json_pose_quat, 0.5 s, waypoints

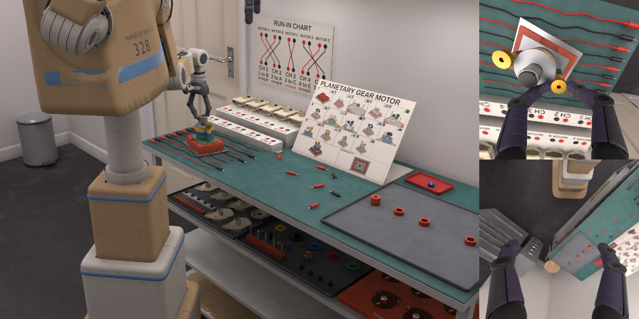R 385 -140 638, 0 0 -100, 0 100 0, 126, tips 0 -74 146, 0 74 147. L 76 641 121, 0 1 -100, -89 45 0, 23, tips 0 20 146, 0 -20 147. Base. Camera 529 -1328 809, -14 91 -40, 99 14 -1
{"right": {"position": [0.385, -0.140, 0.638], "rotation": [0.001, 0.000, -1.000, 0.001], "gripper": 0.126, "thumb": [0.000, -0.074, 0.146], "index": [0.000, 0.074, 0.147]}, "left": {"position": [0.076, 0.641, 0.121], "rotation": [0.002, -0.525, 0.851, 0.003], "gripper": 0.023, "thumb": [0.000, 0.020, 0.146], "index": [0.000, -0.020, 0.147]}, "base": [0.000, 0.000, 0.000]}

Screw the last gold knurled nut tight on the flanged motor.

{"right": {"rotation": [0.000, 0.000, -1.000, 0.001]}, "left": {"position": [0.076, 0.641, 0.122], "rotation": [0.002, -0.836, 0.549, 0.001], "gripper": 0.028, "thumb": [0.000, 0.023, 0.146], "index": [0.000, -0.022, 0.146]}, "base": [0.000, 0.000, 0.001]}
